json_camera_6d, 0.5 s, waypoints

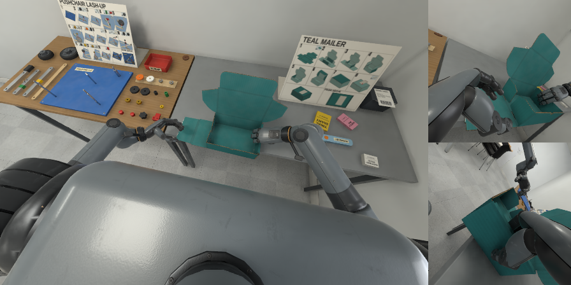R 211 -11 681, -9 7 99, -99 -10 -9, 5, tips 18 35 123, 24 57 124, 6 56 125, -13 55 120. L -162 -42 640, 90 38 21, -29 89 -36, 49, tips 17 -14 123, 26 -79 124, 6 -79 124, -15 -79 121. Base. Head 12 66. Camera 1455, 0 -41 -91
{"right": {"position": [0.211, -0.011, 0.681], "rotation": [-0.095, 0.992, -0.079, -0.991, -0.102, -0.086], "gripper": 0.005, "thumb": [0.018, 0.035, 0.123], "index": [0.024, 0.057, 0.124], "middle": [0.006, 0.056, 0.125], "ring": [-0.013, 0.055, 0.120]}, "left": {"position": [-0.162, -0.042, 0.640], "rotation": [0.322, -0.259, -0.911, -0.293, 0.887, -0.356], "gripper": 0.049, "thumb": [0.017, -0.014, 0.123], "index": [0.026, -0.079, 0.124], "middle": [0.006, -0.079, 0.124], "ring": [-0.015, -0.079, 0.121]}, "base": [0.000, 0.000, 0.000], "head": [0.210, 1.146]}

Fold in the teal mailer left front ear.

{"right": {"position": [0.209, -0.005, 0.680], "rotation": [-0.061, 0.995, -0.084, -0.992, -0.070, -0.108], "gripper": 0.000, "thumb": [0.017, 0.045, 0.120], "index": [0.023, 0.047, 0.120], "middle": [0.006, 0.054, 0.124], "ring": [-0.013, 0.055, 0.120]}, "left": {"position": [-0.162, -0.042, 0.641], "rotation": [0.330, -0.270, -0.905, -0.294, 0.881, -0.370], "gripper": 0.049, "thumb": [0.017, -0.014, 0.123], "index": [0.027, -0.079, 0.124], "middle": [0.006, -0.079, 0.124], "ring": [-0.016, -0.078, 0.121]}, "base": [0.000, 0.000, -0.001], "head": [0.210, 1.146]}
